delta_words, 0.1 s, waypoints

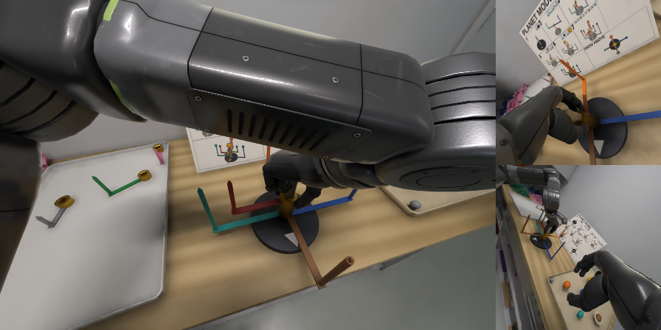R 485 108 114, -25 95 18, -78 -31 55, 42, tips 15 18 124, 24 75 125, 6 75 125, -10 40 66, -21 39 60. L 69 263 185, -5 100 -3, 57 0 -82, 26, tips 16 -25 124, 24 -65 126, 6 -67 126, -10 -42 56, -22 -41 51. Base. Head 6 23. Camera 1118, -3 70 71, 100 4 0

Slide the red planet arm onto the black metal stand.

R right 0 cw 1 close 1t500500500i500500500m500500500r500500501l500500500 L down 1 tipaway 0 open 4t500502500i500497499m500498500r501501501l501501501 B500500500 E499500
